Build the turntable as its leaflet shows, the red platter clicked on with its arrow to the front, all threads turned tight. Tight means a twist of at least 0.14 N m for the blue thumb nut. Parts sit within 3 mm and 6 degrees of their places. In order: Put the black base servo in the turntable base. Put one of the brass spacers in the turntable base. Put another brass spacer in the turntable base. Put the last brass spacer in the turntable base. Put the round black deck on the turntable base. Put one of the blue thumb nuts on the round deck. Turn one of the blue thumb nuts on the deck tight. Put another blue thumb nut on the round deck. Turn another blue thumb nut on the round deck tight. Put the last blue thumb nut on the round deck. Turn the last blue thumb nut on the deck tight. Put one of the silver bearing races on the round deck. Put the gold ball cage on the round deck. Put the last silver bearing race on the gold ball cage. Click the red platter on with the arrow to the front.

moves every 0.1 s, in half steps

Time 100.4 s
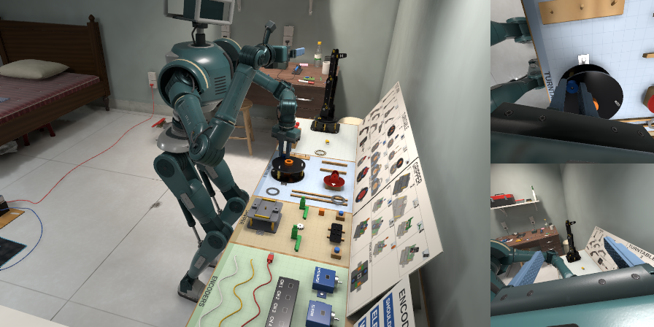C529 R538563560556506583583491445110e476622485 L546679584500600500582500443021e550633658

L500502500500484500500
hold
hold
hold
hold
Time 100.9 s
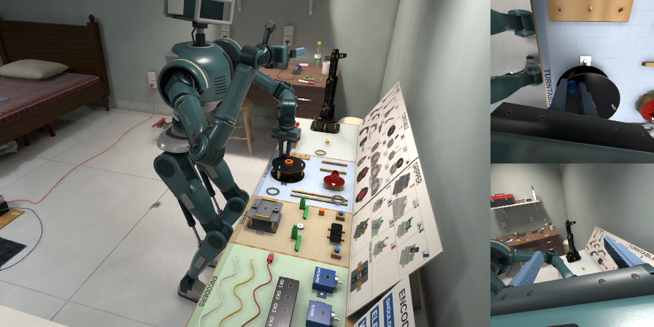C529 R538563560556506583583491445110e476622485 L546679584500600500586500449020e550634658

L500502500500546500500
L500500500500592500500
L500500500500608500500
L500500500500608500500
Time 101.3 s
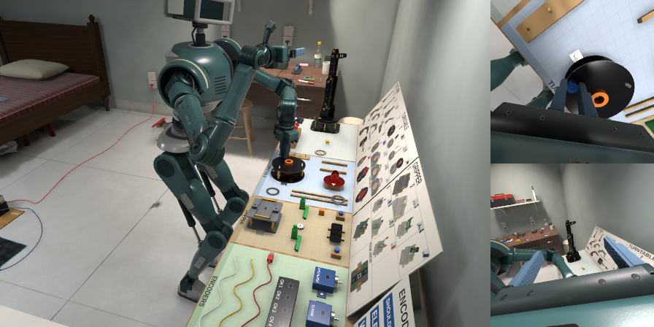C529 R538563560556506583583491445110e476622485 L546679584500600501538500407020e552630659

L501500498500606500500
L501500498498606499500
L501500498498608499500
L499500497498608499500
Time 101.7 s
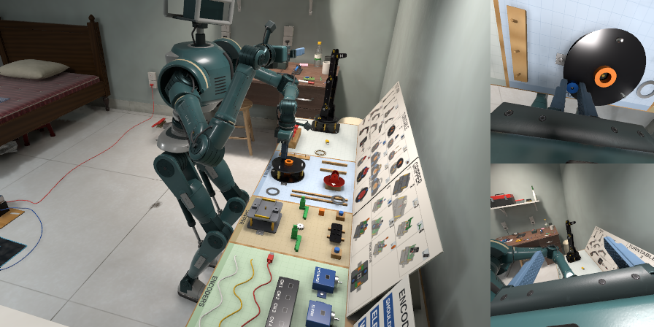C529 R538563560556506583583491445110e476622485 L546679584500600501458501409020e554624659

L499500497498608499500
L499500497498608499500
L499500497498608499500
L499500497498608499500
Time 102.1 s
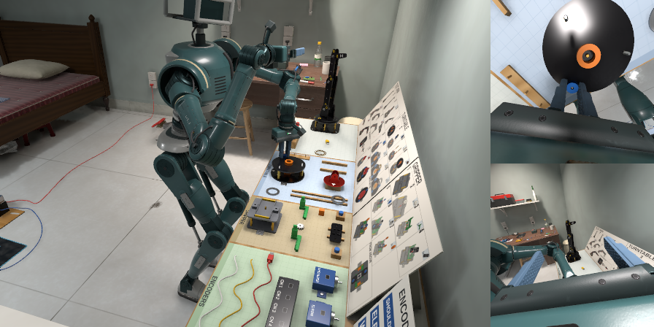C529 R538563560556506583583491445110e476622485 L546679584500600501405501469020e556619658

L499500497500608500500
L498498496500606500500
L499498495498610499500
L499498495497608501500
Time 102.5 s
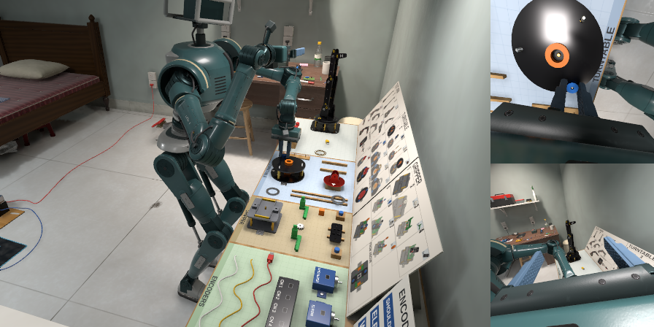C529 R539563560556506583583491445110e476622485 L546679584500600501412500548020e557615658

L498498496497608501500
L498498496498610499500
L498498496500610500500
L498498496500608500500
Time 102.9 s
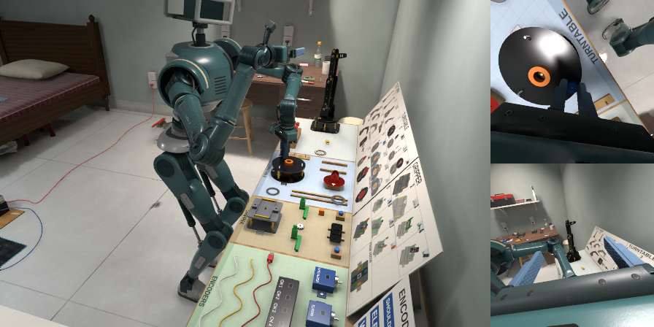C529 R539563560556506583583491445110e476622485 L546679584501600501475499597020e558612657

L498498496499608502500
L498498496499608502500
L498498496498608499500
L498498496498604499500
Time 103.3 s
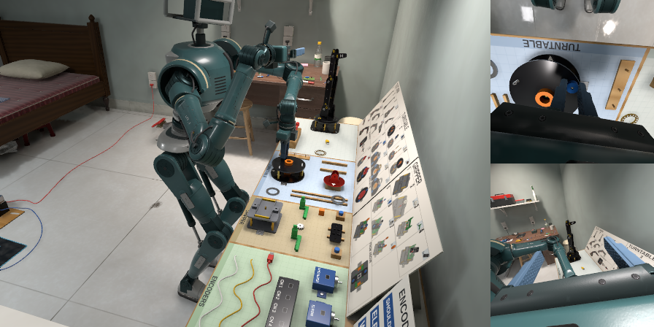C529 R539563560556506583583491445110e476622485 L546679584501600501553499585020e558609657

L498498496500572500500
L498498496500540500500
L498498496497516501500
L498498496497506501500
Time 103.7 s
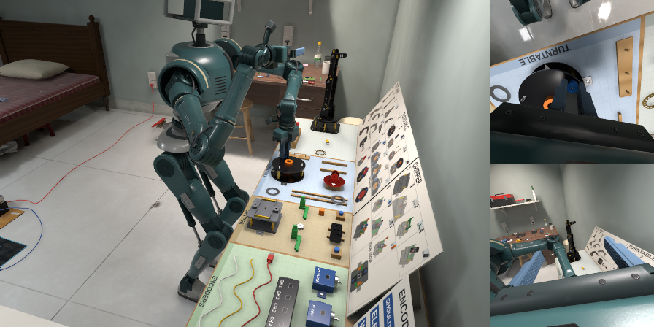C529 R539563560556506583583491445110e476622485 L546679584500600501574499567019e559607656

hold
hold
L498498496500526500500
L498498496500552500500
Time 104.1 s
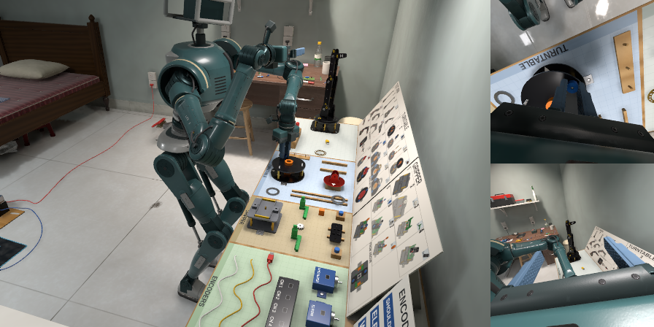C529 R539563560556506583583491445110e476622485 L546679584501600501583499556019e559607656

L498498496499548502500
L498498496499532502500
L498498496498516499500
L498498496498506499500
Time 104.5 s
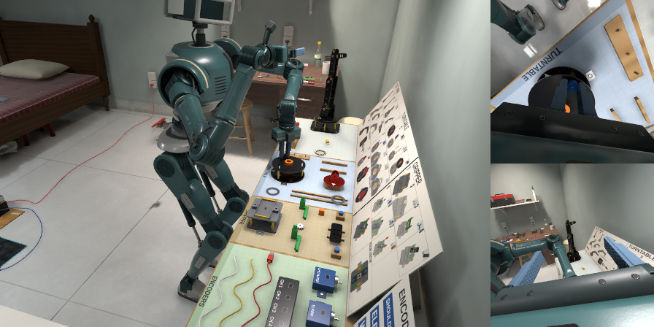C529 R539563560556506583583491445110e476622485 L546679584501600501592499538019e559606656

hold
hold
L498498496499530502500
L498498496499556502500
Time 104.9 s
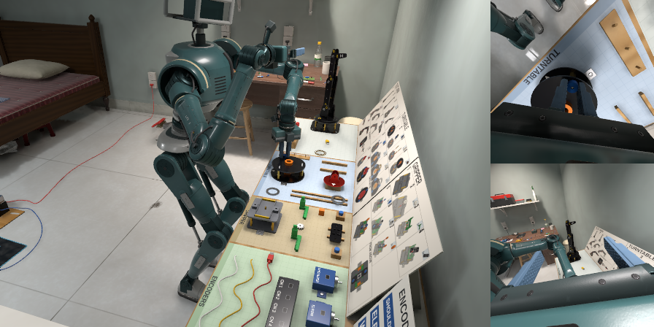C529 R539563560556506583583491445110e476622485 L546679584500600501597500524019e559606656

L498498496498550499500
L498498496498532499500
L498498496500516500500
hold
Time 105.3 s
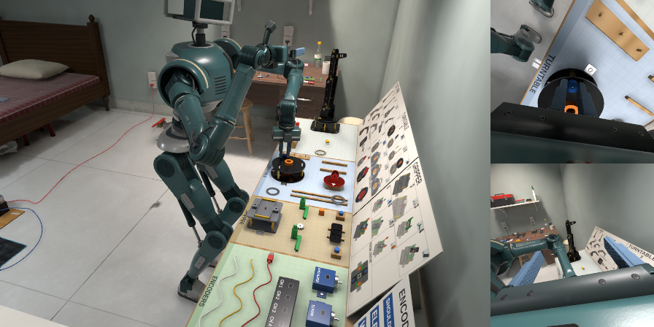C529 R539563560556506583583491445110e476622485 L546679584500600501600499505019e559605655

hold
L498498496497502501510
L498498496497502501508
L498500499500502500500
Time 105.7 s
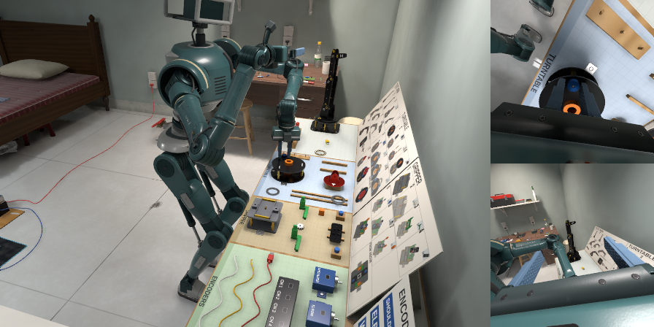C529 R538563560556506583583491445110e476622485 L546679583500600500600500504027e559605655

hold
L500500500500492500500
L500500500500456500500
L500500500500416500500
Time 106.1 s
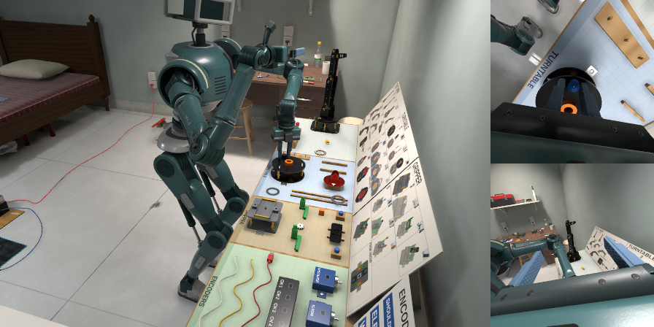C529 R538563560556506583583491445110e476622485 L546679583500600500596499527027e559606655

L500500500500396500500
L502500501499396502500
L501500503499396502500
L499500502502394501500
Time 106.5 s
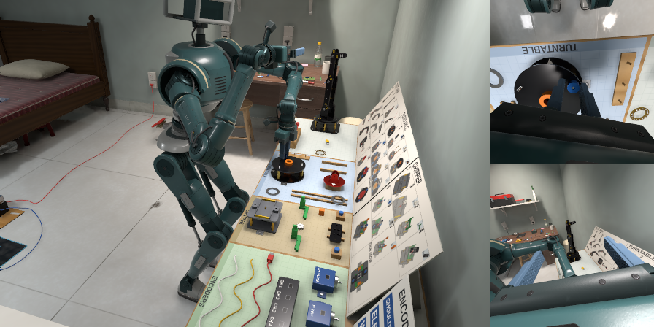C529 R538563560556506583583491445110e476622485 L546679584500600500548500588027e558608657

L500500500502394501500
L501500498500396500500
L500500500500396500500
L500500500500394500500
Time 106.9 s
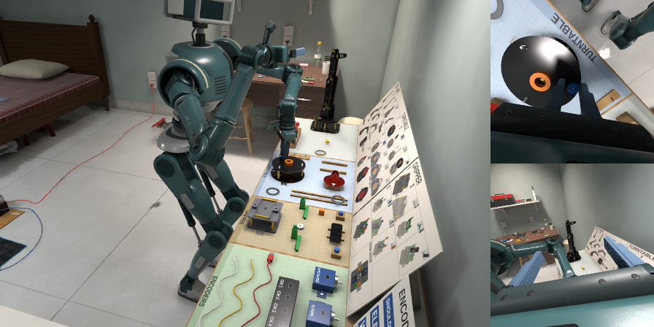C529 R538563560556506583583491445110e476622485 L546679584500600501470500595027e558612657

L500500500500394500500
L500500500500394500500
L500500500500394500500
L500498500500402500500
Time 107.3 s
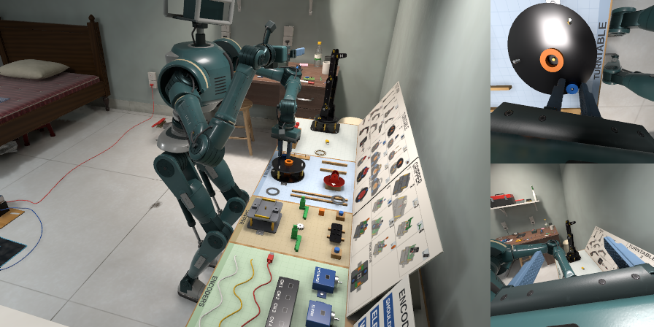C529 R538563560556506583583491445110e476622485 L546679583500600500411500545027e557615657

L500480500500438500500e502494504
L499462502499474502500
L501450503497482501500
L502448508493474500500
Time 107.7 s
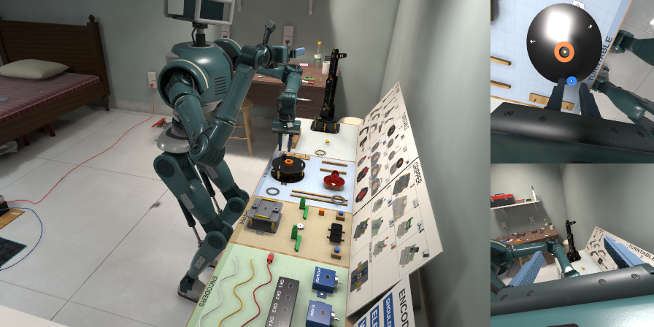C529 R538563560556506583583491445110e476622485 L546670584500600499402500521027e558613659

L510460519489470498500
L512474532487468495500
L515486539485468494500
L516492544483470493500
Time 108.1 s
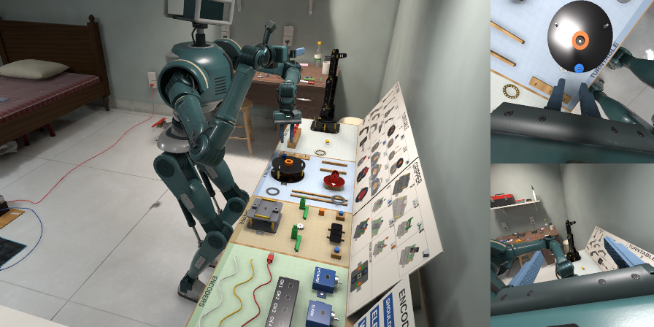C529 R538563560556506583583491445110e476622485 L548665591505599488400505496027e558611670

L520494549484470491500
L521494551484470491500
L521494551483470490500
L520496553484470491500
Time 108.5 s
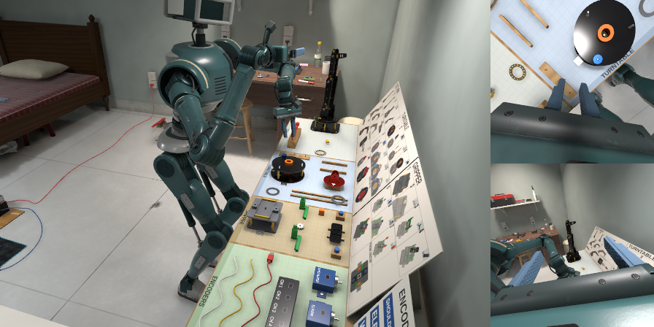C529 R538563560556506583583491445110e476622485 L553664602516596478404510472027e554611688

L522494554484468491500
L521494556486468492500
L521494560491468495500
L520496565494466499500
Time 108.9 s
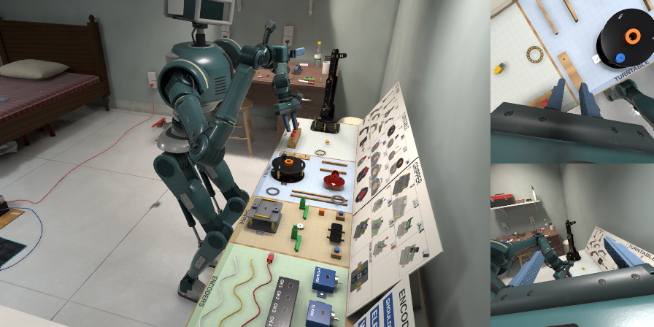C529 R538563560556506583583491445110e476622485 L557662615527593475415510448027e546611703

L521496568495464501500e463482557
L522494566496464502500
L520494565496464502500
L519494567496464502500
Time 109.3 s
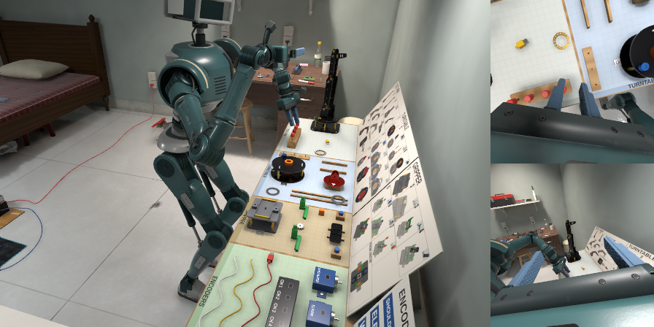C529 R538563560556506583583491445110e476622485 L562661630532593479433507426027e538608715

L521496568496464502500
L521496568496466502500
L521494568496464502500
L519494567496464502500
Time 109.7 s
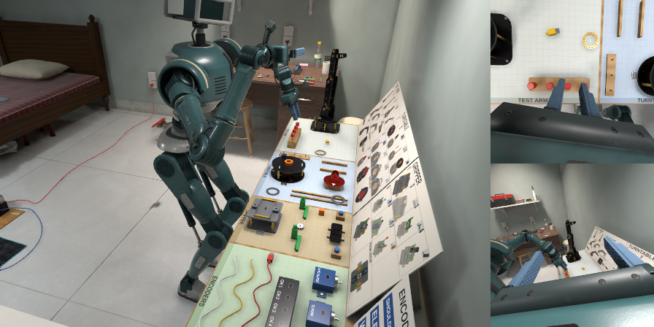C529 R538563560556506583583491445110e476622485 L566660645535593485455503411027e528604724

L519494567497464501500
L521494568498464499500
L521494568498464496500
L521494568498464496500
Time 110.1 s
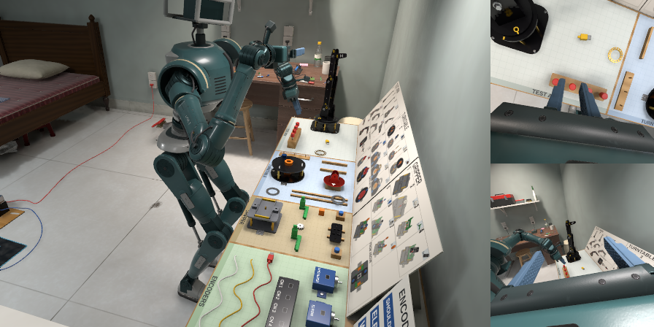C529 R538563560556506583583491445110e476622485 L571659660539592493481501402027e519600731

L519494567499464497500
L519494567499466497500
L519494564499468497500
L515496557499470497500
